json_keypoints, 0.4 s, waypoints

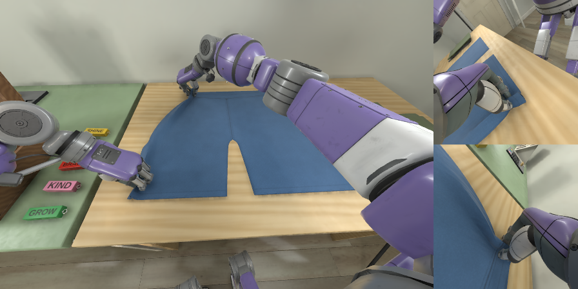R 751 -130 17, 26 -10 -96, 46 89 4, 5, tips 14 30 125, 21 50 125, 4 52 126, -12 51 122. L 404 108 16, 1 -1 -100, 46 89 0, 5, tips 14 -39 125, 21 -60 125, 4 -58 125, -12 -49 122. Base. Head -22 52. Camera 187 -28 377, 57 -23 -79, -37 -93 0
{"right": {"points": [719.8, -118.4, 132.3, 745.4, -141.3, 16.6, 757.0, -118.7, 17.5], "thumb": [13.5, 30.5, 125.1], "index": [21.5, 49.6, 125.4], "middle": [4.2, 52.2, 126.0], "ring": [-12.4, 51.3, 122.2]}, "left": {"points": [402.9, 109.3, 135.9, 409.5, 119.2, 15.9, 398.0, 97.3, 16.0], "thumb": [14.3, -39.1, 124.9], "index": [20.6, -59.7, 124.9], "middle": [3.8, -57.9, 125.2], "ring": [-12.5, -49.3, 122.0]}, "base": [0.0, 0.0, 0.000], "head": [-0.384, 0.907]}

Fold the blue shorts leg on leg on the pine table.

{"right": {"points": [720.9, -121.4, 127.3, 746.6, -141.6, 11.4, 755.9, -123.9, 12.1], "thumb": [18.6, 65.7, 110.2], "index": [18.8, 30.7, 116.1], "middle": [4.6, 42.7, 120.5], "ring": [-12.4, 47.0, 122.1]}, "left": {"points": [402.9, 109.1, 133.0, 408.1, 117.0, 13.0, 398.8, 99.3, 13.0], "thumb": [19.5, -73.8, 107.0], "index": [19.6, -40.7, 116.9], "middle": [4.8, -44.9, 120.2], "ring": [-12.5, -52.3, 121.1]}, "base": [-0.1, -0.2, 0.000]}
